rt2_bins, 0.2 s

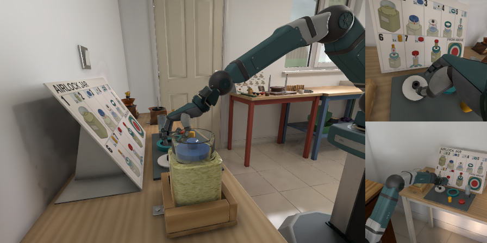R 782 -34 56, 30 38 -87, 79 -62 0, 23, tips 15 20 124, 15 74 125, 6 43 74. Camera 827 453 267, -15 -95 -28, -99 17 -4

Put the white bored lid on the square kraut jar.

0 133 134 113 128 128 130 193 128 128 128 128 128 128 128 128 128
